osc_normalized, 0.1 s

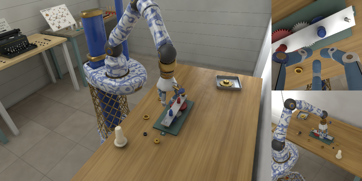R 522 -12 931, 0 0 -100, -54 -84 0, 18, tips 0 -18 145, 14 8 144, -15 8 144. Base. Camera 1027 -524 1504, -68 46 -57, 61 79 -8

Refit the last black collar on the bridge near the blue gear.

[0.020, -0.139, -0.037, 0.001, 0.002, 0.237, 0.62, 0.000, 0.000, 0.000, 0.000, 0.000, 0.000, 0.000, 0.000, 0.000, 0.000, 0.000, 0.000]
